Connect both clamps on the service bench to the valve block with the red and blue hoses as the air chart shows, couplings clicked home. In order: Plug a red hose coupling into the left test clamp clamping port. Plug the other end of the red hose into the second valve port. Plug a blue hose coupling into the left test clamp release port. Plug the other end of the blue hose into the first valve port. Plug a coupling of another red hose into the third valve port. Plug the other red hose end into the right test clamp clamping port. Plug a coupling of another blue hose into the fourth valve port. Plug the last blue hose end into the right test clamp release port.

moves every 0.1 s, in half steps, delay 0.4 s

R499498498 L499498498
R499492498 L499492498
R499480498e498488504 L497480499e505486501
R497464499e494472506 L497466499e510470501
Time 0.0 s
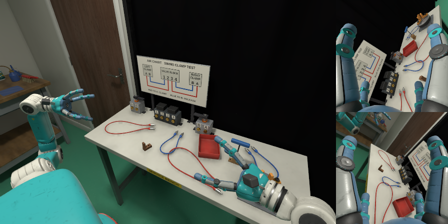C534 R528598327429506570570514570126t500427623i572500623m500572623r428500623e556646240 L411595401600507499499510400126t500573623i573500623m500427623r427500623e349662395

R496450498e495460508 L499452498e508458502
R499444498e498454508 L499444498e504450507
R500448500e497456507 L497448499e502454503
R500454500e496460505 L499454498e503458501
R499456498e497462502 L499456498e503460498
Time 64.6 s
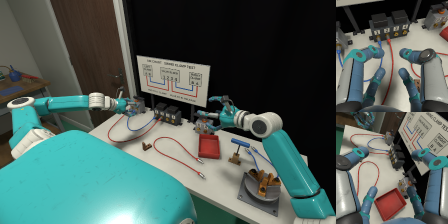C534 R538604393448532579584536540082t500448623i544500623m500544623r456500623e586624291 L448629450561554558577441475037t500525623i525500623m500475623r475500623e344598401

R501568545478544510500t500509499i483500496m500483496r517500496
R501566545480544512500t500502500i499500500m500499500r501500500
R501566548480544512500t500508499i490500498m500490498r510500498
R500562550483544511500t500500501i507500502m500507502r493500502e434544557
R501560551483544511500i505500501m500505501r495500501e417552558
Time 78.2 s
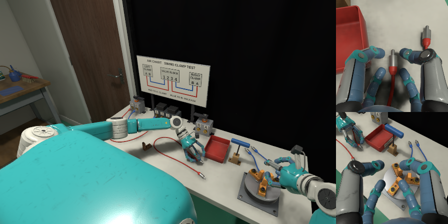C534 R585629344488554583576559472037t500475623i525500623m500525623r475500623e565657265 L533677401553570451488449415035t500524623i523500624m500476624r474500623e436627404

L498508499t500495500i495500500m500499500r497500501
Lt500495500i494500500
Lt500495500i494500500
Lt500495500i494500499
Lt500495500i493500500
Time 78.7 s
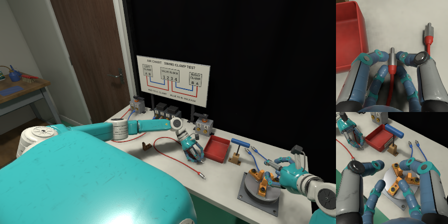C534 R584628344488554583576559472037t500475623i525500623m500525623r475500623e565657265 L533679401553569451488449415019t500516623i515500624m500484623r482500623e437628403

Lt500495500i494500500
Lt500495500i496500500
Lt500497499r497500501
Lt500485489i476500482m500520488r519500490
Lt500472476i460500459m500537470r536500472
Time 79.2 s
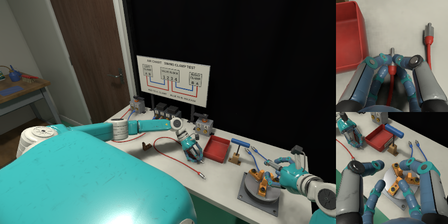C534 R584629344488554583576559472037t500475623i525500623m500525623r475500623e565657265 L533679401553569451488449415012t500509624i508500624m500483622r482500622e437628403

Lt500466464i456500438m500544452r543500454
L496506499t500468467i457500440m500541456r543500455
L496498499t500470468i458500441r542500456
L496486499t500470470i458500442m500541455
L494460500500498500500m500541454
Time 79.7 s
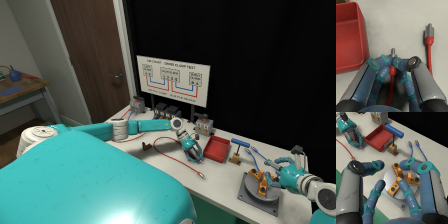C534 R584629344488554583576559472037t500475623i525500623m500525623r475500623e565657265 L533679401553569451488449415005t500504621i505500623m500486621r484500621e437628403

L495430503498494499500t500472473i459500447m500540458r540500460
L488408508497484500500t500476479i462500458m500536468r536500469
L483394514493476499500t500478482i464500463m500533472r534500474
L473394522488464498500
L464404530488456498500
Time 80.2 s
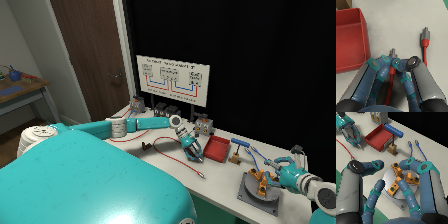C534 R585629344488554583576559472037t500475623i525500623m500525623r475500623e565657265 L532671401554569452490449415004t500503620i504500623m500486621r484500621e433625406

L455430535487452497500
L451454540488450495500r534500473e416482526
L448478543488450495500
L447490547487450494500
L446502549487450494500
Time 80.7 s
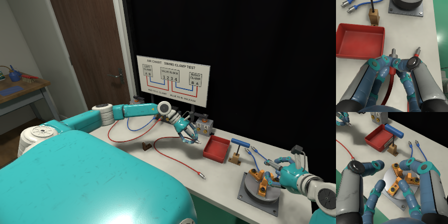C534 R585629344488554583576559472037t500475623i525500623m500525623r475500623e565657265 L525647409570565469518443420004t500504620i504500623m500486621r484500621e414615418

L443508549490452494500
L442508550491452495500
L441508555491450495500
L441508557491448495500
L440510559490448497500
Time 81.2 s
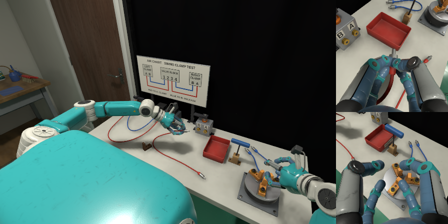C534 R585629344488554583576559472037t500475623i525500623m500525623r475500623e565657265 L511645422581558500547434442004t500504620i504500623m500486621r484500621e394614420

L443512559490448497500
L443514562493448496500
L443524567493450496500
L448538571493452496500
L465560573494458495500e504542480
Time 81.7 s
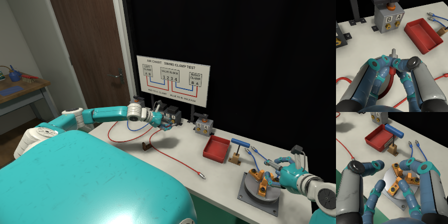C534 R585629344488554583576559472037t500475623i525500623m500525623r475500623e565657265 L495648439576556534564427475004t500504620i504500623m500486621r484500621e381623415

L483574572495468496500t500477480i463500460m500535470r535500471
L501566564498480499500
L510550553500490500500t500474476i460500453m500538464r538500465
L515530539500496500500t500472472i459500446m500540458r541500459
L511514525t500471470i458500442m500541454r542500456
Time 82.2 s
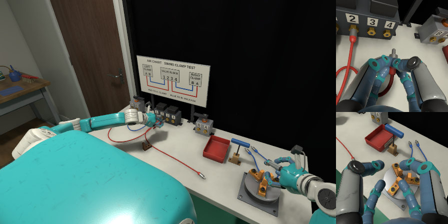C534 R585629344488554583576559472037t500475623i525500623m500525623r475500623e565657265 L483661458560555558565424506004t500504620i504500623m500486621r484500621e380634410

L507504511t500472472i459500446m500540458r541500459
Lt500476478i462500457m500536467r537500468
L500496497501498498500t500478482i464500463m500533472r534500473
hold
L498498499500500500500
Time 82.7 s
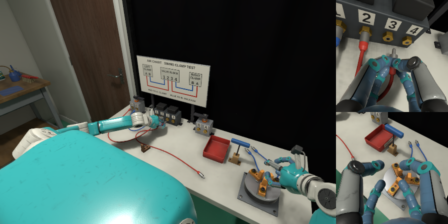C534 R585629344488554583576559472037t500475623i525500623m500525623r475500623e565657265 L486670468557556560564424509003t500504620i504500623m500487621r484500621e386637409

hold
hold
L499498507496498502500
L500500516495494503500
L500500518493494505500
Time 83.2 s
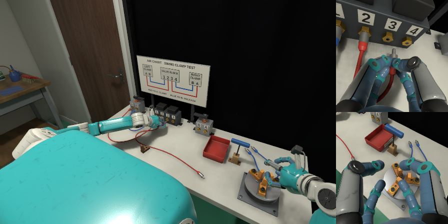C534 R585629344488554583576559472037t500475623i525500623m500525623r475500623e565657265 L486670468557555561564424510004t500504620i504500623m500487621r484500621e386637409

L501502517495494503500
L501498514496496502500
L502500507
L502498504
hold
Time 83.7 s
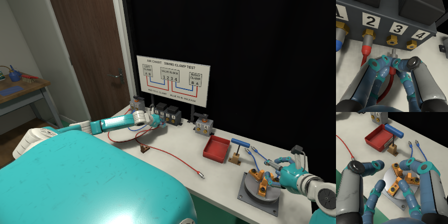C534 R585629344488554583576559472037t500475623i525500623m500525623r475500623e565657265 L486670471553559561565426515004t500504620i504500623m500487621r484500621e389636410

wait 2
L498496499
L498494499m499533472r534501473
L500494500m499533472r534501473
L503496505m499533472r534501473
L506496508m499533472r534501473
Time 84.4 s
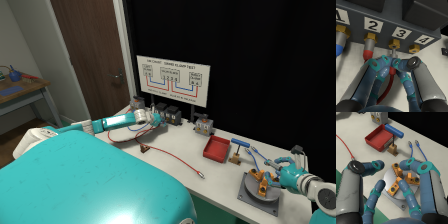C534 R585629344488554583576559472037t500475623i525500623m500525623r475500623e565657265 L486671473552560560566426517004t500504620i504500623m500487621r484500621e391635411

L505498510m499533472r534501473
L504498508m499533472r534501473
L505496510t500477480i463500459m499535469r536501470
L507496514t500474476i460500453m499538464r539501465
L508494515t500472472i459500446m499540458r541501459
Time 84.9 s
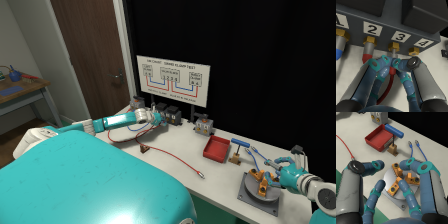C534 R585629344488554583576559472037t500475623i525500623m500525623r475500623e565657265 L487670475552560560566427517004t500504620i504500623m500486621r484500621e392634411

L508494515t500471470i458500443m500541455r542500456
L509494518
L512494520
L513494524m500541454
L512494523
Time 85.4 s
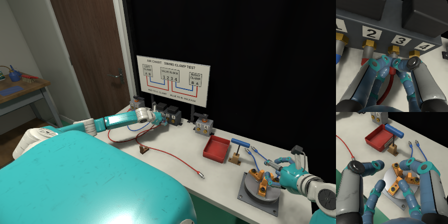C534 R584628344488554583576559472037t500475623i525500623m500525623r475500623e565657265 L488670476552561560566427517004t500504620i504500623m500486621r484500621e394633412

L512492526504500498500
L515492531
L502502504500500500500
hold
hold
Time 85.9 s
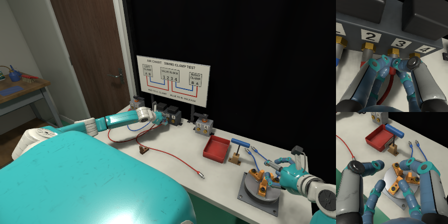C534 R584628343488554583576559472037t500475623i525500623m500525623r475500623e565657265 L488671477552562559566427517004t500503620i504500622m500486621r484500621e396633412

L503502505
hold
hold
L502500501
L498498499t500477479i464500458m500536466r537500467
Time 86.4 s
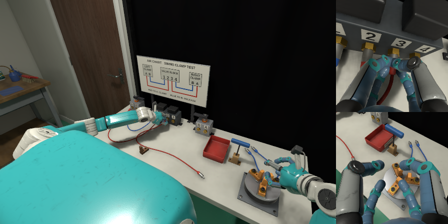C534 R584628344488554583576559472037t500475623i525500623m500525623r475500623e565657265 L488671477552562559566427517003t500504620i504500622m500487621r484500621e395633412

Lt500497495i485500485m500517489r519500489
Lt500517502i515500499m500494500r496500500
Lt500521504i521500501m500488502r491500502
L498496496m500486502r490500502
L494486492m500488502r491500502
L489468488m500496501r496500501
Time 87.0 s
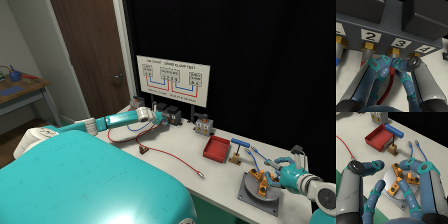C534 R585629344488554583576559472037t500475623i525500623m500525623r475500623e565657265 L488671477552562559566427517005t500505619i505500622m500487621r483500621e395633412

L484450479r500500501
L478434471m500502500r502500500
L464422459503504503500
L448416451508510506500
L432418448514516509500
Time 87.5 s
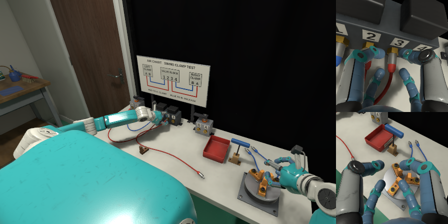C534 R585629344488554583576559472037t500475623i525500623m500525623r475500623e565657265 L487667475552562559567427517038t500525623i525500623m500473623r473500623e391631413

L420426449518522510500
L412434449519524511500e392432485
L411438451521524512500
L415442455519522511500
L426452461518520510500
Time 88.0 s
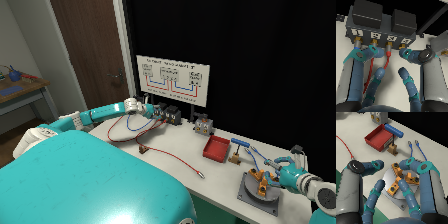C534 R585629344488554583576559472037t500475623i525500623m500525623r475500623e565657265 L474647463554560559571430507037t500525623i525500623m500474623r475500623e371621413

L441460468515516507500
L455470475510512506500
L475484487505508504500
hold
L500498500500500500500
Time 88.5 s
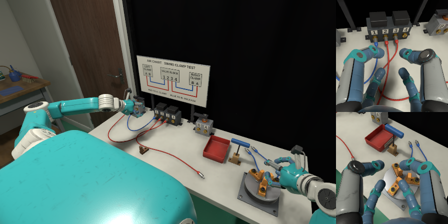C534 R584629344488554583576559472037t500475623i525500623m500525623r475500623e565657265 L454633453559556558576437483037t500525623i525500623m500474623r475500623e350605406

L500498500
hold
B500500501
B500500510
B500500526
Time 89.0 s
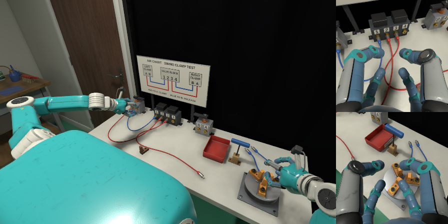C534 R585629344488554583576559472037t500475623i525500623m500525623r475500623e565657265 L448629449561555557577441475037t500525623i525500623m500474623r475500623e344597401

L496496499 B500500544
R497496500 B500501556
R497498503 L497498500 B500503562
B500504563
R500498500 B500506556
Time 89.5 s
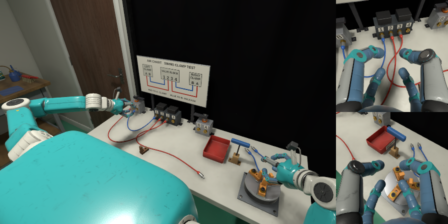C534 R583629350484554582577559476037t500475623i525500623m500525623r475500623e566657269 L441629449558555560578441479037t500525623i525500623m500475623r475500623e341597398

B500507542
B500509524
L503498501
R502498496 L504498499
hold
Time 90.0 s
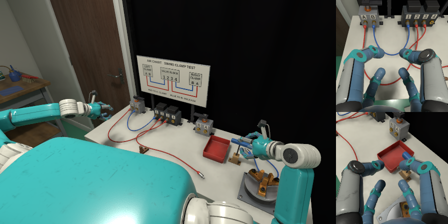C534 R570628377467554577580559493037t500475623i525500623m500525623r475500623e572657296 L410629442544555571580441496037t500525623i525500623m500475623r475500623e323597368

hold
hold
hold
hold
R496500498500490500500t500496500i505500500m500505500r495500500 B500500500
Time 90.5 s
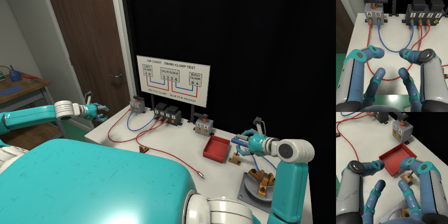C534 R569629378466554577580559494037t500475623i525500623m500525623r475500623e572657297 L409629441543555572580441497037t500525623i525500623m500475623r475500623e322597366

R493504500499480498500t500490500i511500500m500511500r489500500
R488508501499468498500e523482492
R486512504497460499500e531474492
R486516504496454498500e530472502
R482514502496450498500e534466504 L502498499
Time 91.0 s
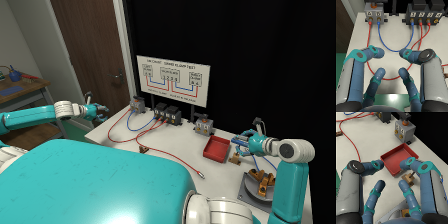C534 R568629377462555575581559498041t500473623i527500623m500527623r473500623e572657296 L408629441543555572580441498037t500525623i525500623m500475623r475500623e322597366

R481514501498448497500e541456504
R482514502498448497500e534458515
R481514503498448497500e529458526
R479514504498448497500e529452529
R481514503498448497500e528448534
